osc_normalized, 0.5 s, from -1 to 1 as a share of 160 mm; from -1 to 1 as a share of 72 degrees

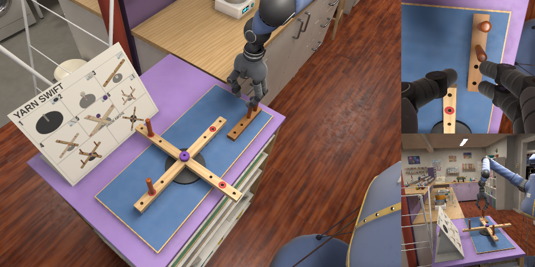R 653 -157 152, 1 1 -100, -100 10 -1, 29, tips 0 -26 177, 15 24 178, -15 25 178. Camera 408 523 908, 31 -50 -81, -85 -53 0

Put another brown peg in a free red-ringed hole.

[-0.093, -0.115, -0.021, 0.001, -0.002, 0.000, 0.61, 0.000, 0.000, 0.000, 0.000, 0.000, 0.000, 0.000, 0.000, 0.000]
